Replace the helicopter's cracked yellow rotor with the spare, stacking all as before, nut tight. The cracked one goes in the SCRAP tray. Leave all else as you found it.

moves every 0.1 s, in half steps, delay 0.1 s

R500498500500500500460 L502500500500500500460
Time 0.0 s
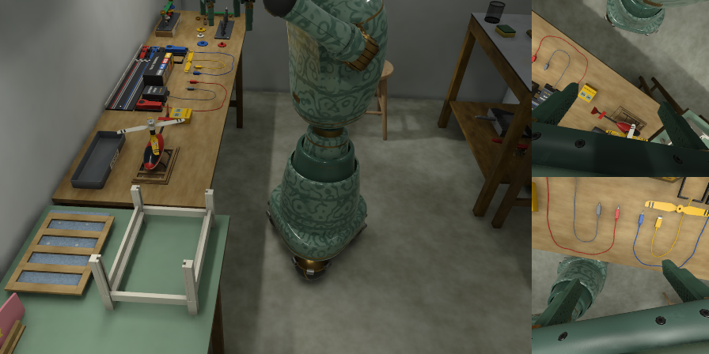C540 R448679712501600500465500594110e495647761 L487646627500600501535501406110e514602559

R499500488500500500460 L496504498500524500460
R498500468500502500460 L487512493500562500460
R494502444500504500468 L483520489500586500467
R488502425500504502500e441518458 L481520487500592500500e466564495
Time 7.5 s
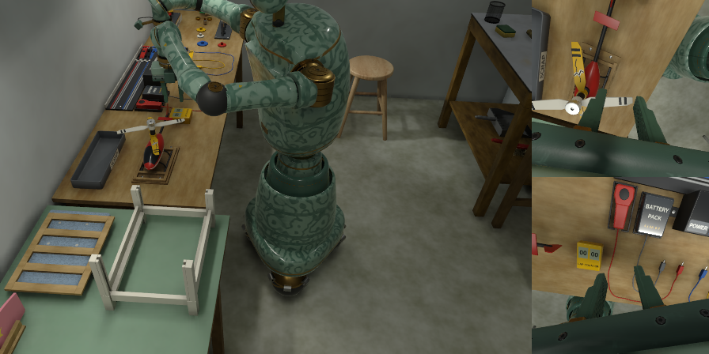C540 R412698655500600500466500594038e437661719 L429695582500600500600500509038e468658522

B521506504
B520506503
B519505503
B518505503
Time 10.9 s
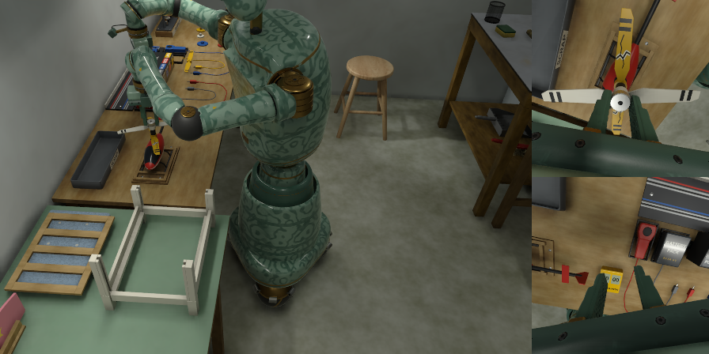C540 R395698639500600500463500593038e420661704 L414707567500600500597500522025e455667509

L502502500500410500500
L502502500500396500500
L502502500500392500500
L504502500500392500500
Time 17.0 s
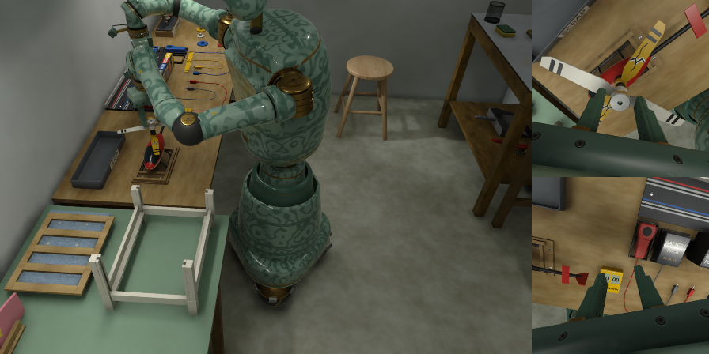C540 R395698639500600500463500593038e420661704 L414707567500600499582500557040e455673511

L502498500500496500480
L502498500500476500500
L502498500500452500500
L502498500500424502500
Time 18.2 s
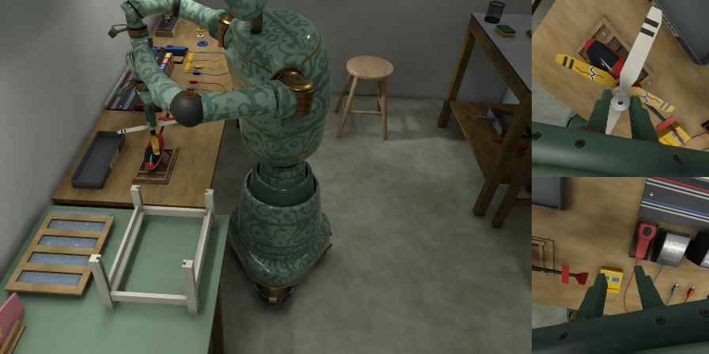C540 R395698639500600500463500593038e420661704 L414707567500600500434500576026e456652508

L502502500500394500500
L504502500498396500500
L504502500498394500500
L504502500500394500500
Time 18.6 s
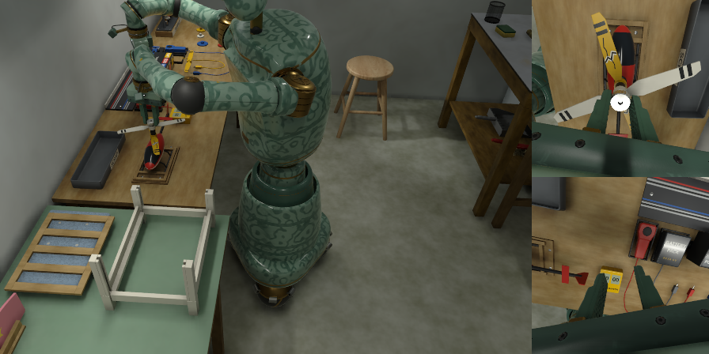C540 R395698639500600500463500593038e420661704 L414707568500600500400500504026e458643510

L504502500500396500500
L504500500498394500500
L504502500498394500500
L502502500500396500500
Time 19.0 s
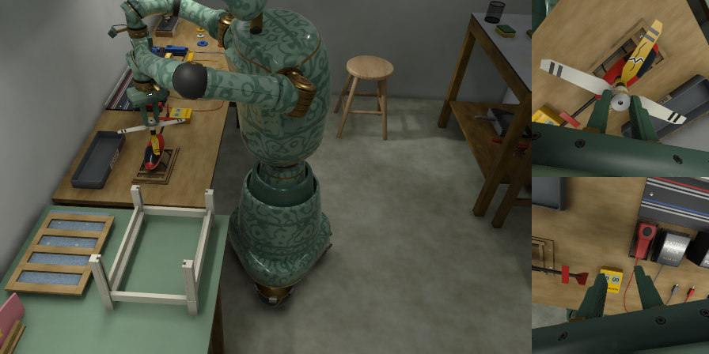C540 R395698639500600500463500593038e420661704 L414706567500600500429500429026e460634513

L502502500500394500500
L504500500498394500500
L504502500498396500500
L504502500498394502500
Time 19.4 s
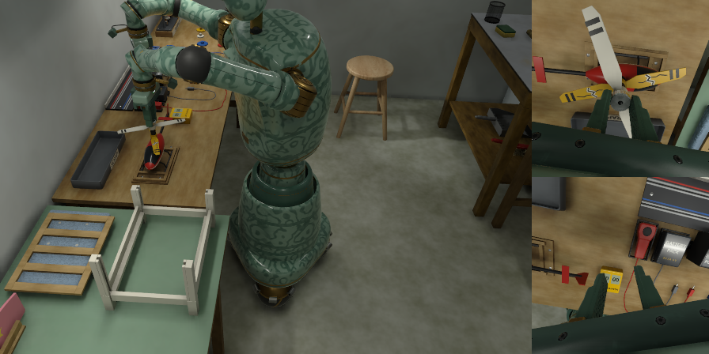C540 R395698639500600500463500593038e420661704 L414706567500600500503500400026e462626519

L504502500498394500500
L504502500498394500500
L502500500498402500500
L504500500498440500500
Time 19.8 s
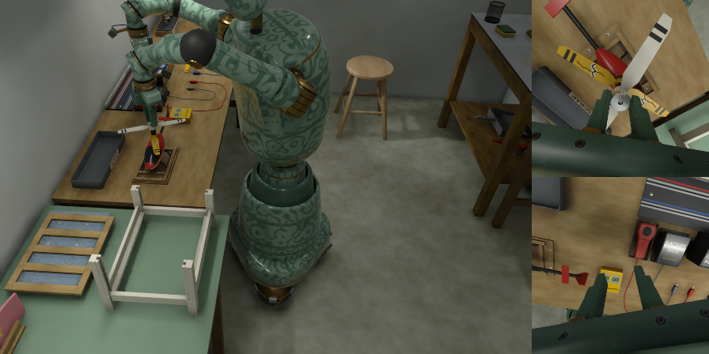C540 R395698639500600500463500593038e420661704 L414706567500600500575500434026e464619526

hold
hold
hold
L502502502500524498514e492516484
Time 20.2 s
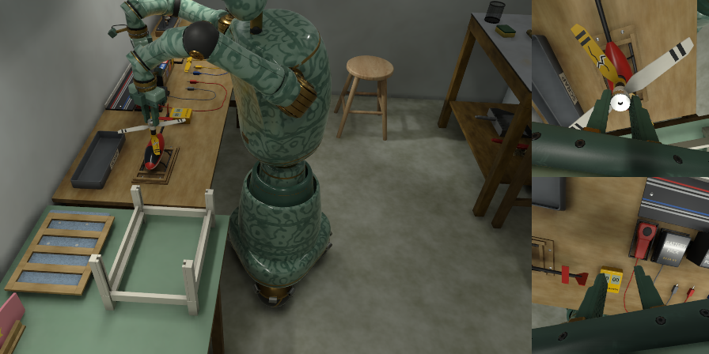C540 R395698639500600500463500593038e420661704 L414706567499600500585500447026e465618527

L502502502500552498500e486538456
L500500500500580498500e477566436
L500498498500604500500
L498498498502614500500
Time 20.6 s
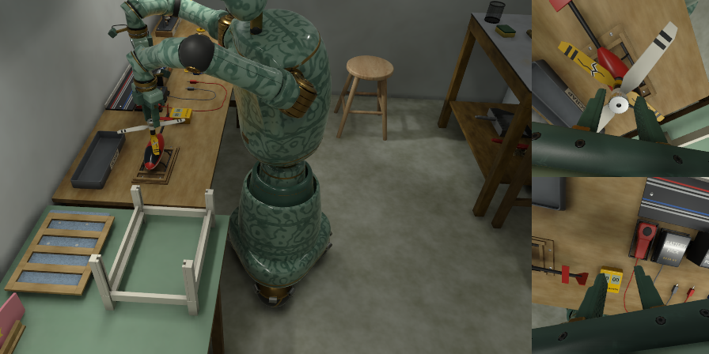C540 R395698639500600500463500593038e420661704 L414707568500600500552500414040e461629516

L500500500500614500500
L500500500500614500500
L502500500500616498500
L502500500500616498500
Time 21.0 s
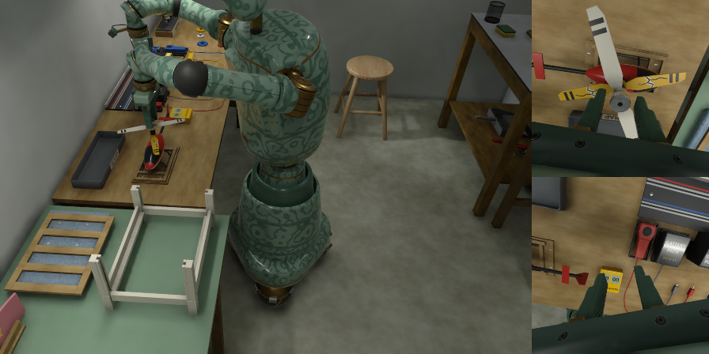C540 R395698639500600500463500593038e420661704 L414707567500600500466500406040e458640511

L500500500500614500500
L500500502500614500500
L502500502500616500500
L502498500500616500500
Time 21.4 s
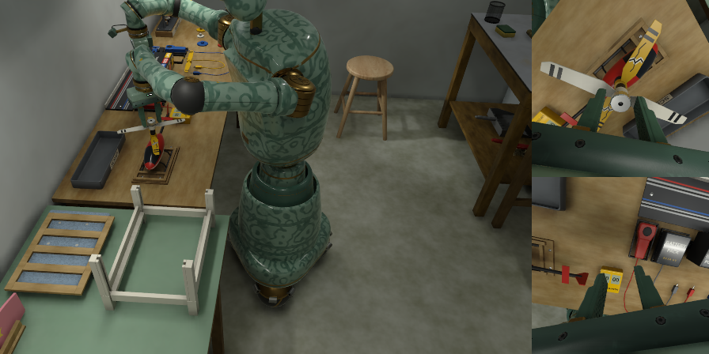C540 R395698639500600500463500593038e420661704 L414707568500600500405500468040e457650508

L500500500500616500500
L500500500500616500500
L502500500500614500500
L502500502498614500500
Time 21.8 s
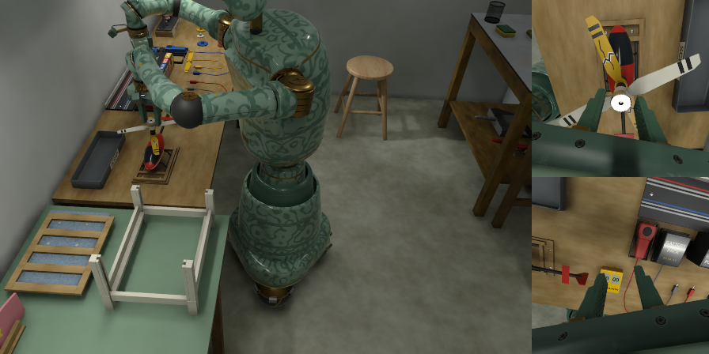C540 R395698639500600500463500593038e420661704 L414706567500600500416500554040e456660507

L502500502498616500500
L500498500500616498500
L500498500500616498500
L502500500500616500500
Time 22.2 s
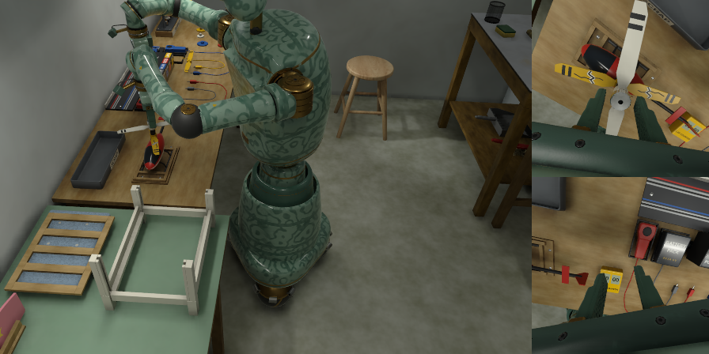C540 R395698639500600500463500593038e420661704 L414706567501600500489500599040e455669509

L502500500500616500500
L502500502500614500500e500514506
L500500502500606500500e500500502
L500498500500566500500
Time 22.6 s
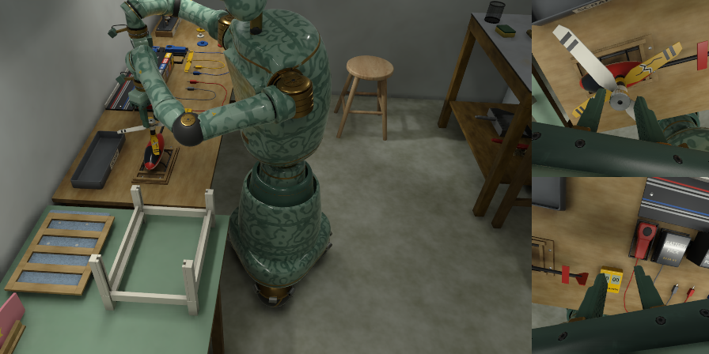C540 R395698639500600500463500593038e420660704 L414706568500600500570500572040e455673511

L502500500500522500500
hold
hold
L500498500500496500480
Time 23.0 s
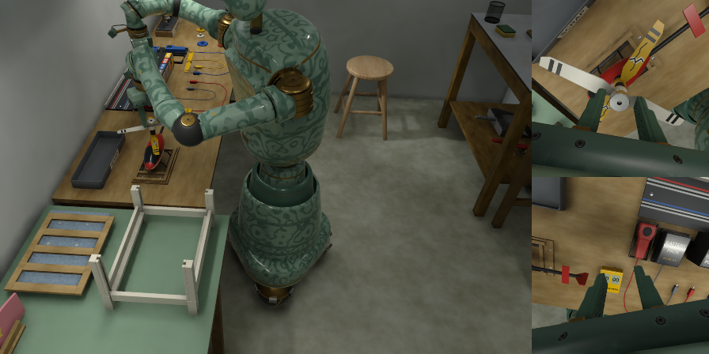C540 R395698639500600500463500593038e420661704 L414707568500600500582500557040e455674511

L500498500500476500500
L502498500500452500500
L502500500500424500500
L502500500500404500493
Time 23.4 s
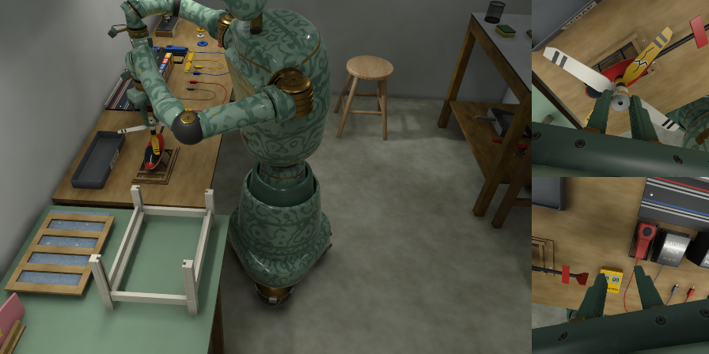C540 R395698639500600500463500593038e420661704 L414706568500600500565500576026e455669510

L502500500500396500504
L502502500500394500500
L504502500500394502500
L504502500498394502500
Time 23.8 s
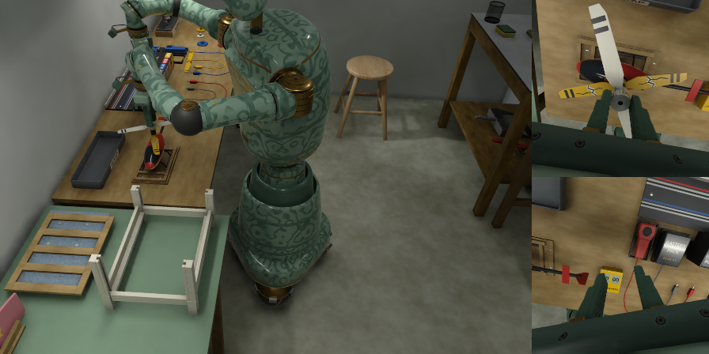C540 R395698639500600500463500593038e420661704 L414706568500600501490500599026e456660508

L502502500498394500500
L502500500500394500500
L504500500500396500500
L504502500500394500500
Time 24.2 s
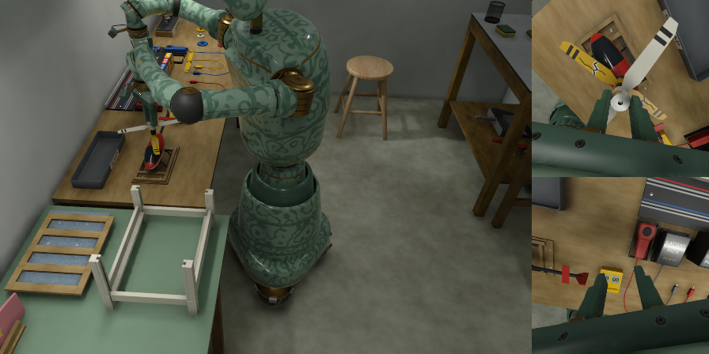C540 R395698639500600500463500593038e420661704 L414706568500600500420500560026e457650508

L502502500500394500500
L502502500500396498500
L502500498500394498500
L504500498498394500500
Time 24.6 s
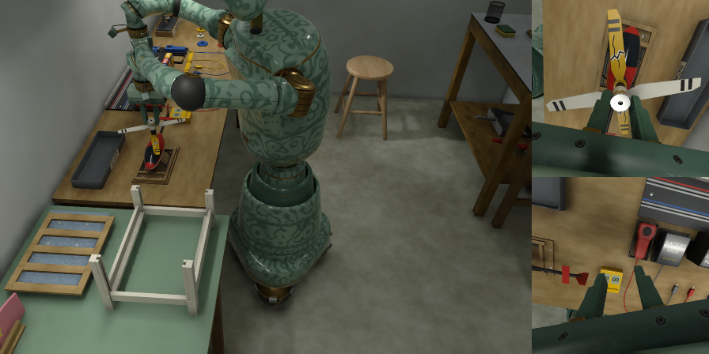C540 R395698639500600500463500593038e420661704 L414707568500600501401500483026e458641510

L504502500498394500500
L504502500500394500500
L504502500500394500500
L504500500498396500500
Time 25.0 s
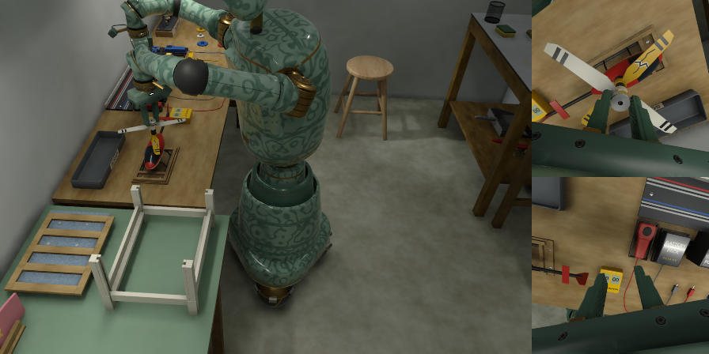C540 R395698639500600500463500593038e420661704 L414706568500600500445500416026e460632514

L502500500498396500500
L502500500500394500500
L502500500500394500500
L502502500498396500500
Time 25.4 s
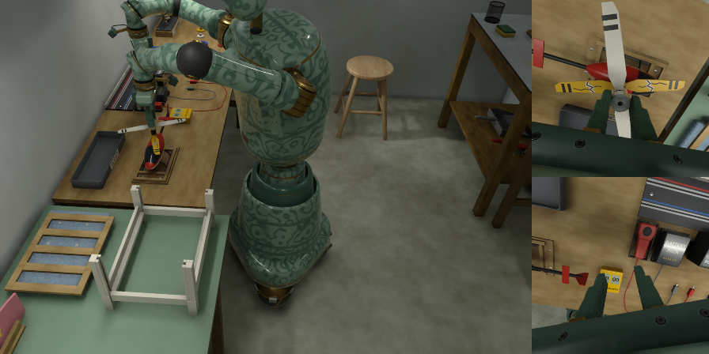C540 R395698639500600500463500593038e420661704 L414707568500600501524500403025e462624520

L504502500498394500500
L504502500498402500500
L504502500498440500500
hold
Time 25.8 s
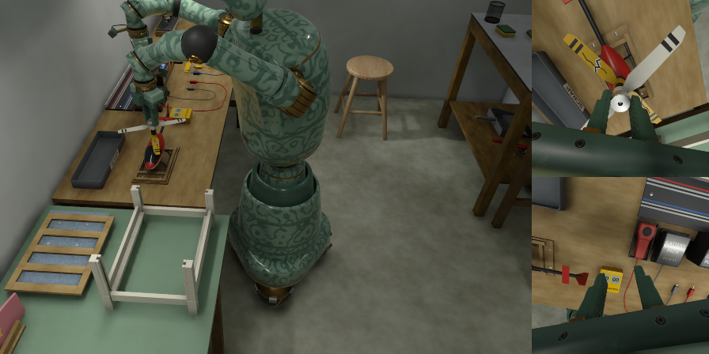C540 R395698639500600500463500593038e420661704 L414707568500600501583501445025e465618527

hold
hold
L502500500500500500500
hold
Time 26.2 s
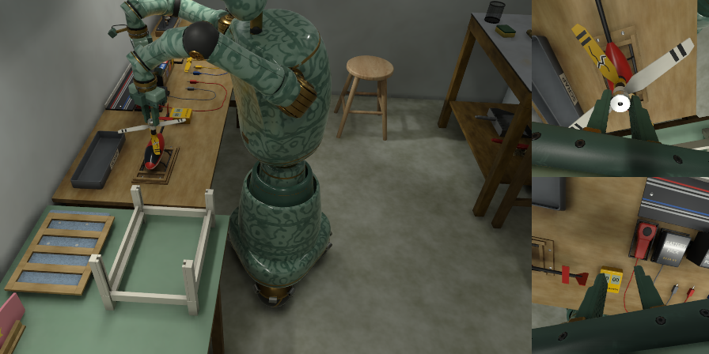C540 R395698639500600500463500593038e420661704 L414707568499600501586501448025e465618527

hold
hold
L502498500500500500500
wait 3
L502500500498526498515e490520480
L502502500498554498500e482544454
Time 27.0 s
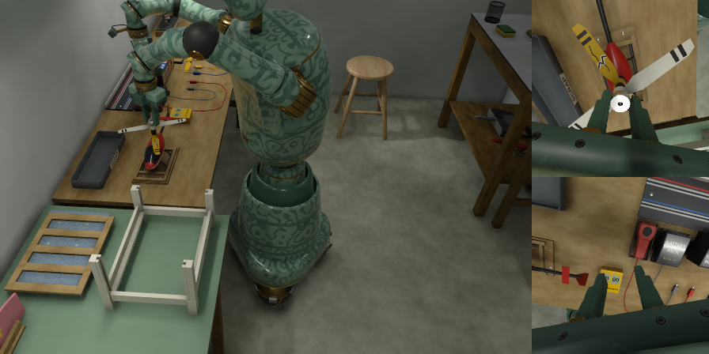C540 R395698639500600500463500593038e420660704 L414707568499600500584501446025e464619525

L502502500500582498500e477566438
L500500498500604498500
L498498498500612500500
L500498500500614500500
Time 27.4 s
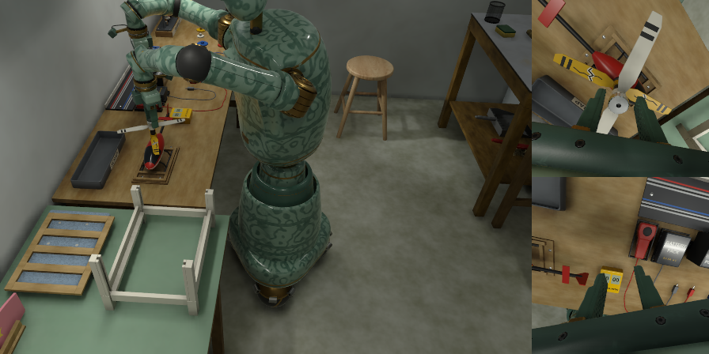C540 R395698639500600500463500593038e420661704 L414707567500600500531499405040e460632514

L502500502500616500500
L500500500502616498500
L500500500500614498500
L500498500500616500500
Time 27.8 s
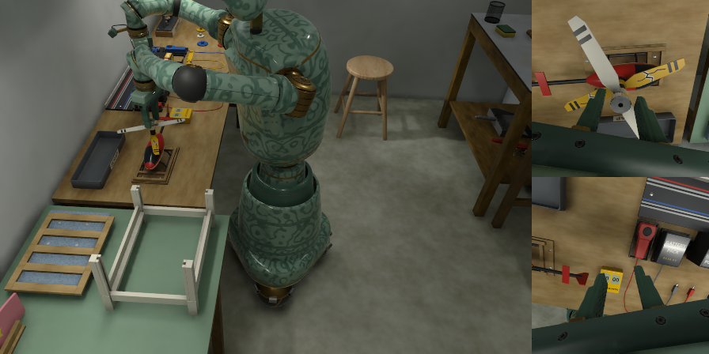C540 R395698639500600500463500593038e420661704 L414707567500600500446500416040e458643510

L502498500500616500500
L502500500500614500500
L502500502500614498500
L500500502500616498500
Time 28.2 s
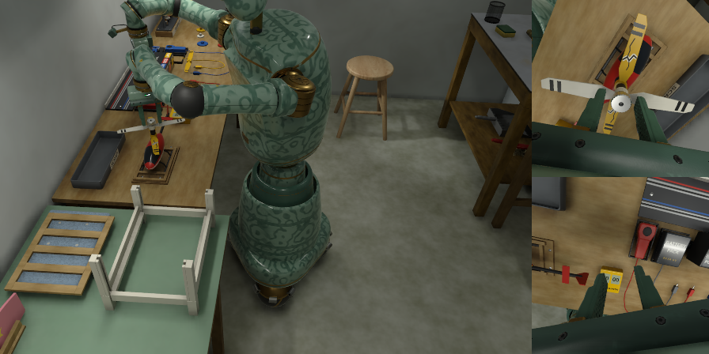C540 R395698639500600500463500593038e420661704 L414706567500600500401500489040e456653508

L500498500500616500500
L502498500500614500500
L502500500500614500500
L500500502500616500500
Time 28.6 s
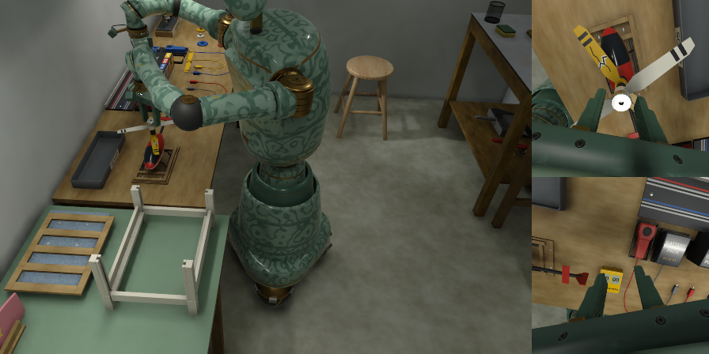C540 R395698639500600500463500593038e420661704 L414706567501600500429500571040e455662508

L500498502500616500500
L502498500500614500500
L502500500498616500500
L500500500498616500500
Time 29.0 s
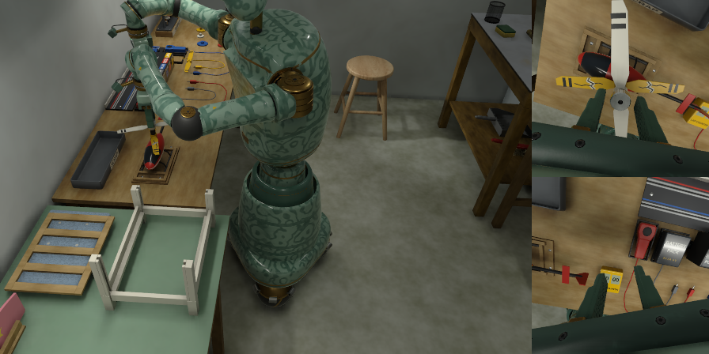C540 R395698639500600500463500593038e420661704 L414706568500600500511500599040e455671510

L500500500500614498500e500512504
L502500500500606498500e500496498
L502498500500566500500
L502498500500524500500
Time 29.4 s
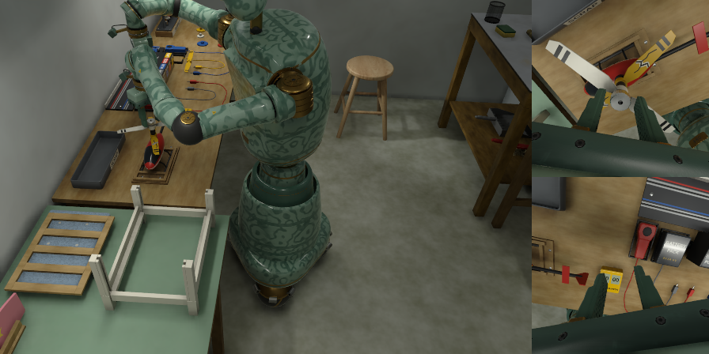C540 R395698639500600500463500593038e420661704 L414706568500600500580500560040e455673511

hold
hold
L500500500500494500480
L500500500500476500500
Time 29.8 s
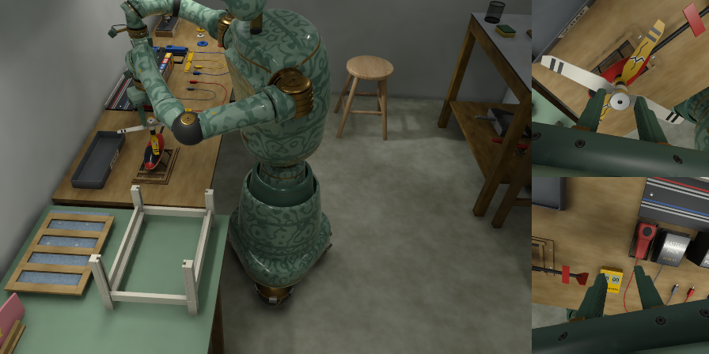C540 R395698639500600500463500593038e420661704 L414706568500600500582500557040e454673511

L502498500500452500500
L502498500500424502500
L502498502500404502500
L502500502500396500493
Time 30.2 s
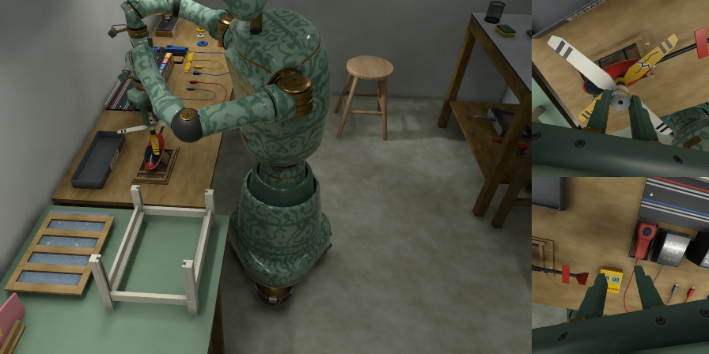C540 R395698639500600500463500593038e420661704 L414706568500600500549500587026e455666509

L502500500500394500504
L502502500500394502500
L502502500500394502500
L502502502500396500500
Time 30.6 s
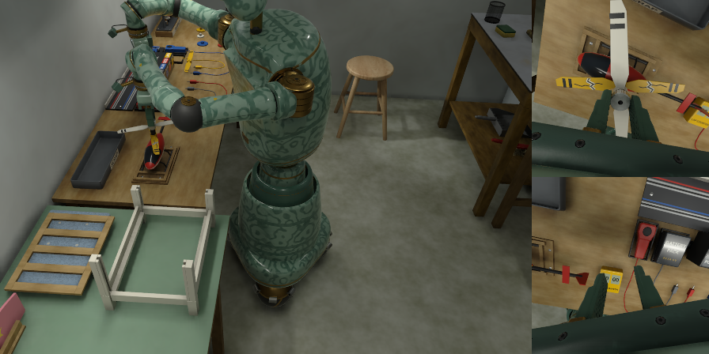C540 R395698639500600500463500593038e420661704 L414706568500600500470500595026e456657508

L502502502500394500500
L502500502498394500500
L502500502498394500500
L502502502500394500500
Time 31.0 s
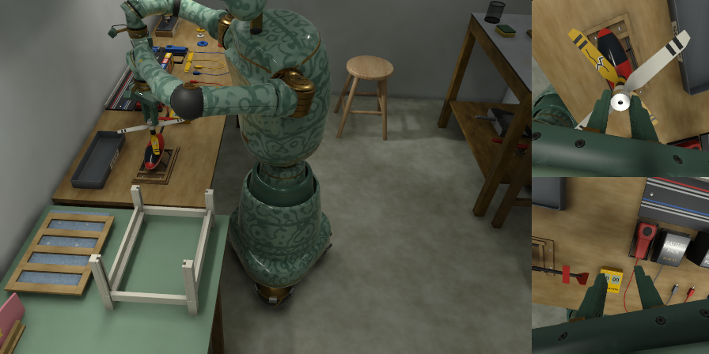C540 R395698639500600500463500593038e420661704 L414706568500600500410500543026e457647509

L502502500500396500500
L502500500500396500500
L502500500500394500500
L502502500500394500500
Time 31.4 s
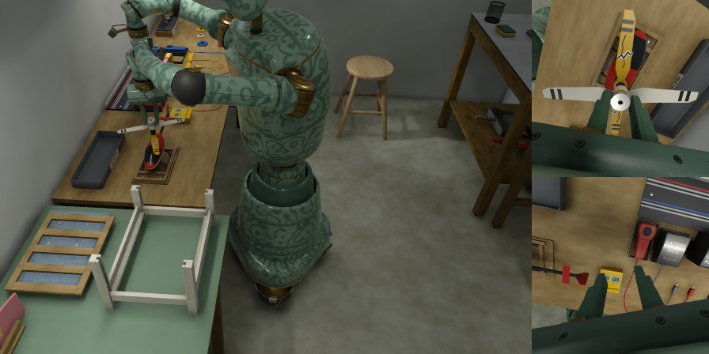C540 R395698639500600500463500593038e420661704 L414706568500600500407500464026e458638512

L502502500500394500500
L502500500498394500500
L502500500498394500500
L502502500498394500500
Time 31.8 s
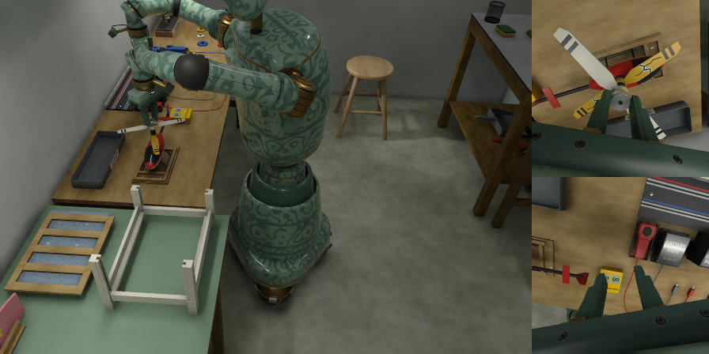C540 R395698639500600500463500593038e420661704 L414706568500600500463500407026e460629516

L504502500498394500500
L504502500498396500500
L504502500498396500500
L504500500498394500500
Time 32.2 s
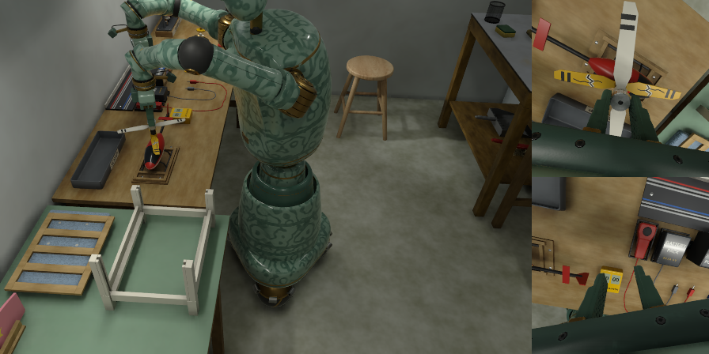C540 R395698639500600500463500593038e420661704 L414706568500600500543500410026e463622523

L504500500498402500500
L504500500498440500500
hold
L502502500500498500500
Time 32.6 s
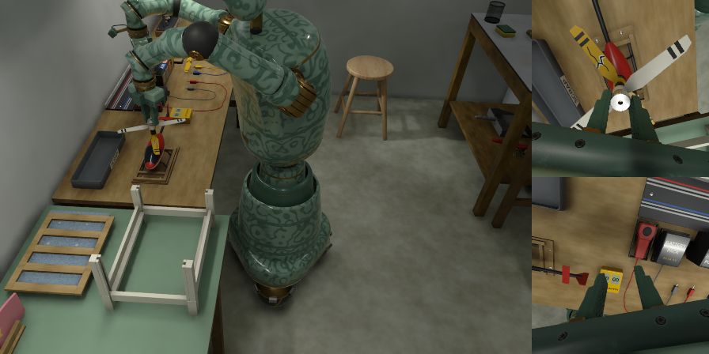C540 R395698639500600500463500593038e420661704 L414706568500600500585500447026e465618528

hold
hold
L502500500500500500500
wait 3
L502498500500500500500
hold
hold
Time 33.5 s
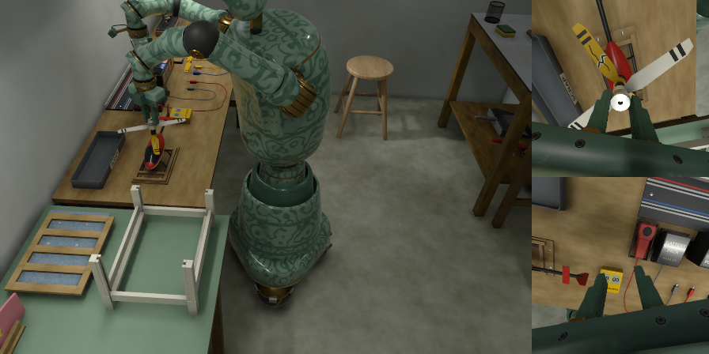C540 R395698639500600500463500593038e420661704 L414706568500600500586500448026e465617528

hold
L500500500500504500514
L502500500500526500500e490520478
L502500500500550498500e484540454
L502502500500578498500e477564438
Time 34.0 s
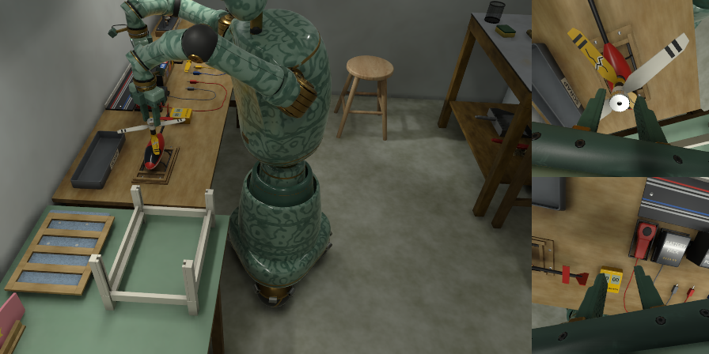C540 R395698639500600500463500593038e420661704 L414706568501600500573500432040e463622523

L500500500500602500500
L498500498500610502500
L500500500500612500500
L502498502500612498500
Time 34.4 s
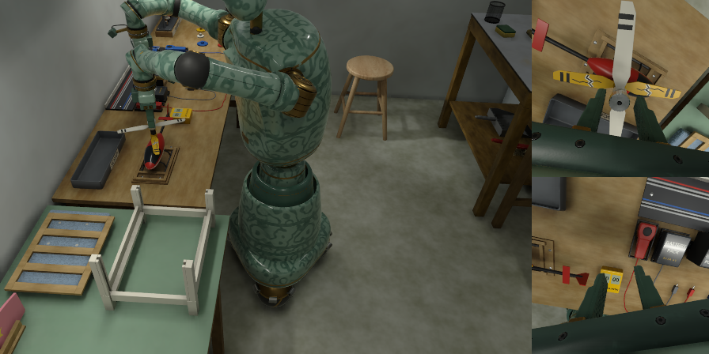C540 R395698639500600500463500593038e420661704 L414706568500600500500500400040e459634513

L500498500500612498500
L500500500500612500500
L502500500500612500500
L502500500500612500500
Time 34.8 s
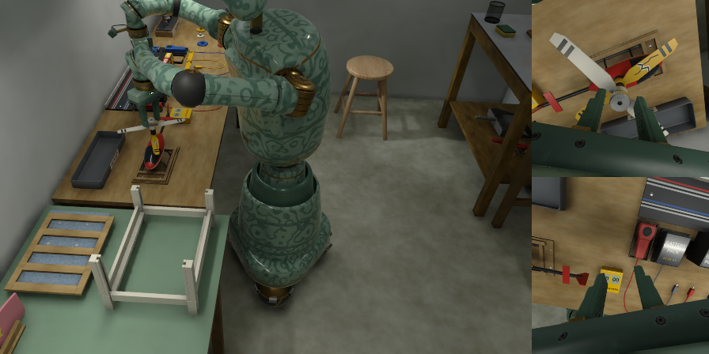C540 R395698639500600500463500593038e420661704 L414706568500600500424500435040e457644509

L502500500500614498500
L502500502500612498500
L500498502500612500500
L500498500500614500500
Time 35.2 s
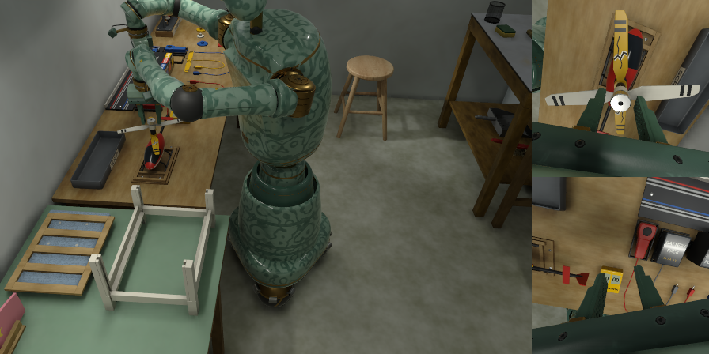C540 R395698639500600500463500593038e420661704 L414706568500600500401500517040e456654508

L502500500500614500500
L502500500500612500500
L502500500500612500500
L500498502498612498500
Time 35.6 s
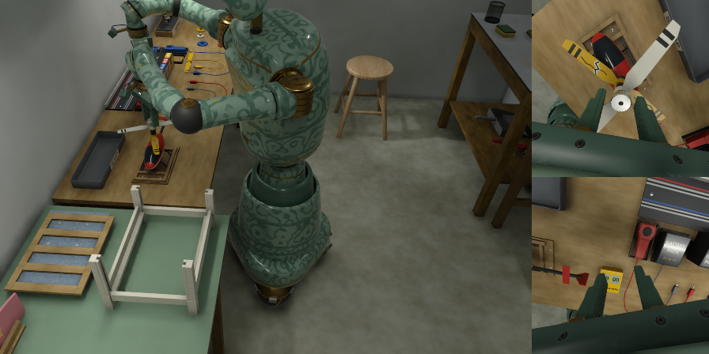C540 R395698639500600500463500593038e420661704 L414706568500600500450500587040e455664508

L500498502498612500500
L502500500500612500500
L502500500500612498500
L500498500500614498500e498520508
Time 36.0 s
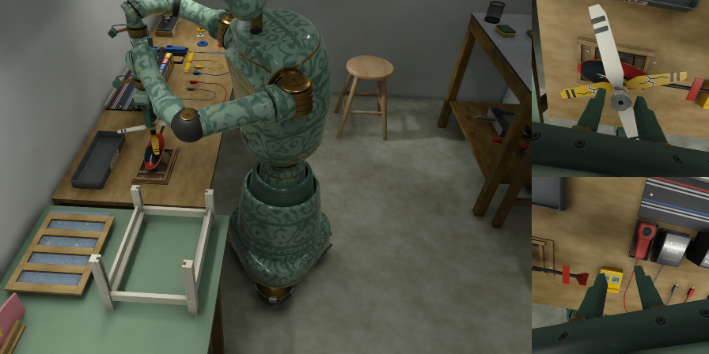C540 R395698639500600500463500593038e420661704 L414706568500600500534500594040e454672511

L500498500500612500500e500506502
L502500500500612500500e500500500
L502498500500604500500
L502498500500564500500e498506502
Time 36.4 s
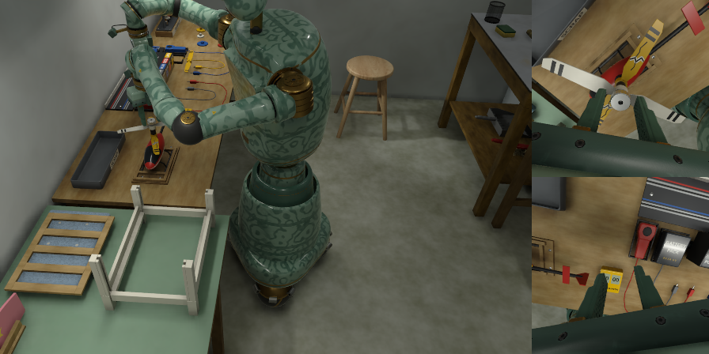C540 R395698639500600500463500593038e420661704 L414706568500600500593500537040e455674511

L502500502500522500500
hold
hold
L500498500500496500480
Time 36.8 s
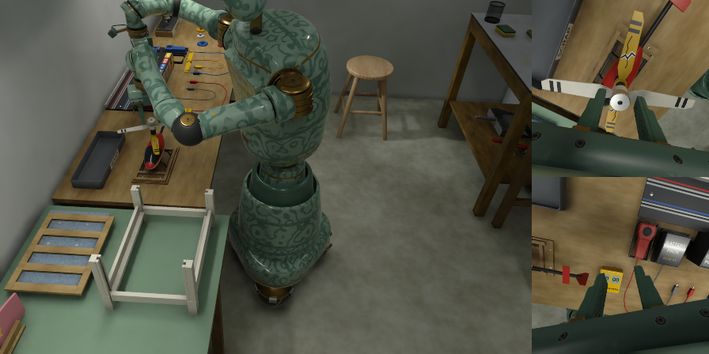C540 R395698639500600500463500593038e420661704 L414706568500600500596500527040e454674511

L500500500500476500500
L502500500500452500500
L502500500500426500500
L502500500500406500500
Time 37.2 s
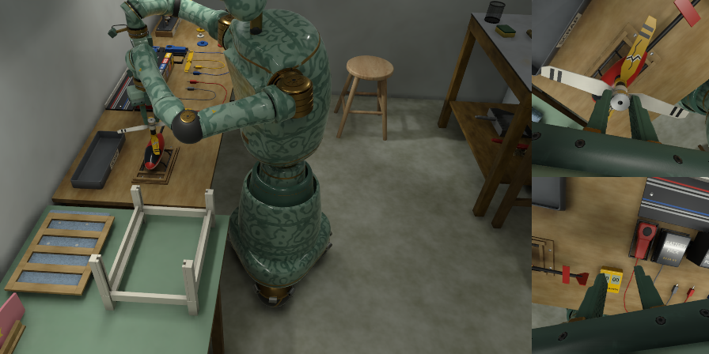C540 R395698639500600500463500593038e420661704 L414706568500600500581500559025e454669510

L502502500500398500493
L502502500500396500504
L502504500500394500500
L504504500500396500500
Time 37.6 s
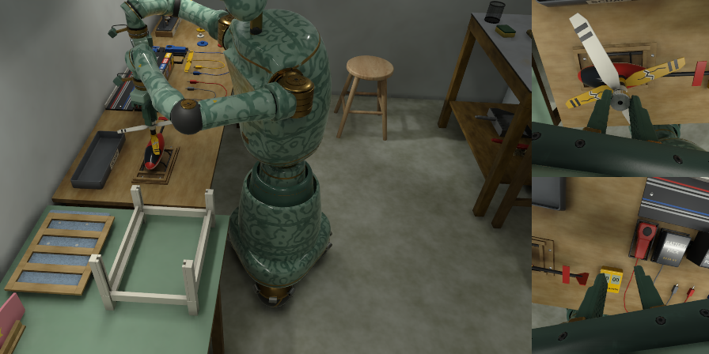C540 R395698639500600500463500593038e420661704 L414706568500600500514500599025e455660508

L504502500498396500500
L502502500498396500500
L502502500498396500500
L504502500498396500500
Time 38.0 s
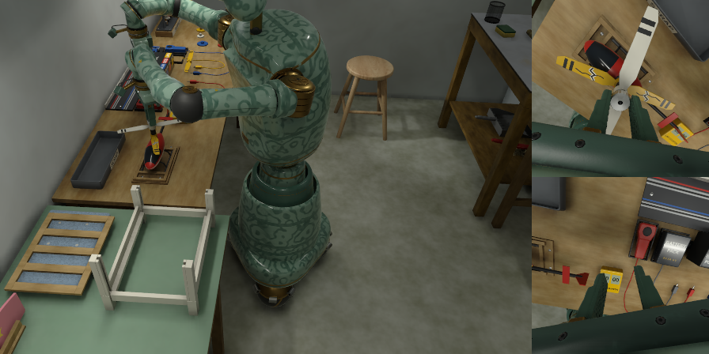C540 R395698639500600500463500593038e420661704 L414706568500600500438500578025e456650508

L504502500498396500500
L504502500498396500500
L504502500498396500500
L504500500500398500500
